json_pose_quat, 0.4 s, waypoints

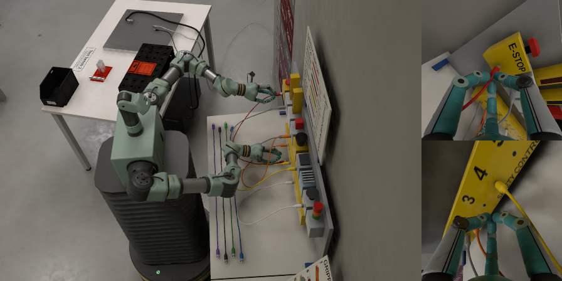R 625 114 862, 95 0 -32, -32 0 -95, 4, tips 0 -10 146, 8 5 146, -8 5 146. L 626 363 1028, 94 0 -33, 33 0 94, 7, tips 0 12 146, 10 -6 145, -9 -5 146. Base. Camera 447 -1100 2553, -7 62 -78, 99 -2 -11
{"right": {"position": [0.625, 0.114, 0.862], "rotation": [0.411, -0.575, 0.574, -0.413], "gripper": 0.004, "thumb": [0.000, -0.010, 0.146], "index": [0.008, 0.005, 0.146], "middle": [-0.008, 0.005, 0.146]}, "left": {"position": [0.626, 0.363, 1.028], "rotation": [0.410, 0.576, 0.577, 0.408], "gripper": 0.007, "thumb": [0.000, 0.012, 0.146], "index": [0.010, -0.006, 0.145], "middle": [-0.009, -0.005, 0.146]}, "base": [0.000, 0.000, 0.000]}

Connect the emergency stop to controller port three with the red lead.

{"right": {"position": [0.626, 0.114, 0.867], "thumb": [0.000, -0.010, 0.147], "index": [0.008, 0.005, 0.147], "middle": [-0.009, 0.005, 0.147]}, "left": {"position": [0.626, 0.362, 1.031], "gripper": 0.000, "thumb": [0.000, 0.007, 0.144], "index": [0.004, -0.003, 0.143], "middle": [-0.003, -0.002, 0.142]}}
